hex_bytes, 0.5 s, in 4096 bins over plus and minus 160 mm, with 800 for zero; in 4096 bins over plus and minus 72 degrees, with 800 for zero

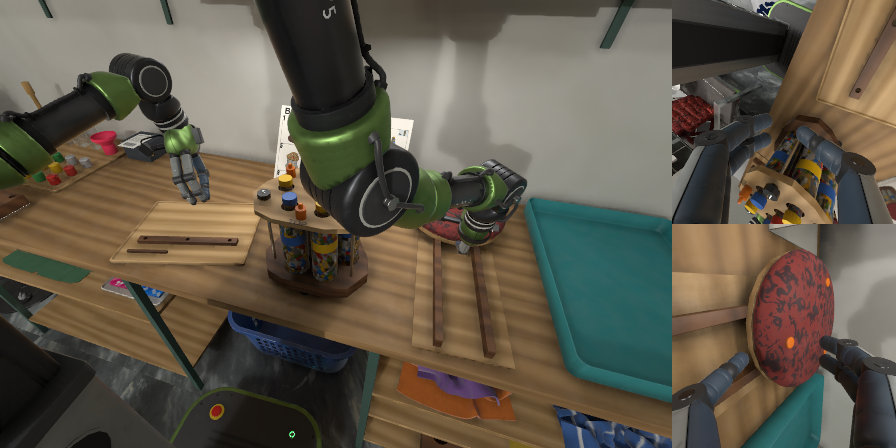R 323 499 592, 19 64 74, 16 -77 62, 77, tips 0 -48 145, 12 46 147, -12 46 147. L -291 377 549, 24 88 -41, -3 43 90, 26, tips 0 22 146, 12 -21 147, -12 -21 146. Base. Camera 604, 0 64 77, 100 0 0

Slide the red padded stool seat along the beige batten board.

7EA7299E980080080061C800800800800800800800800800800800800800800800CB4800800800800800800800800800800800800
